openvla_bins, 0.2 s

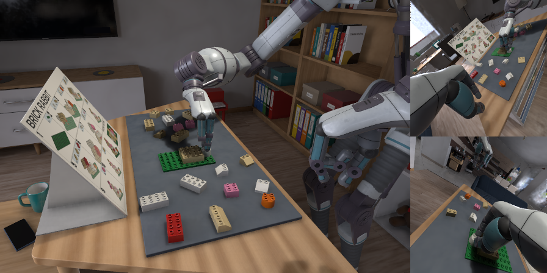R 1 21 855, 4 95 31, 16 30 -94, 0, tips 20 47 152, 24 72 156, 9 54 92. L 233 70 497, -1 88 47, 97 11 -20, 3, tips 21 -41 153, 24 -75 155, 8 -54 93. Camera 471, 1 -88 -47

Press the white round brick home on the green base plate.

127 126 126 130 128 129 0 129 126 128 128 130 127 128 128 128 128 128 128 128 128 128 8 128 128 128 128 128 128 128 128 128
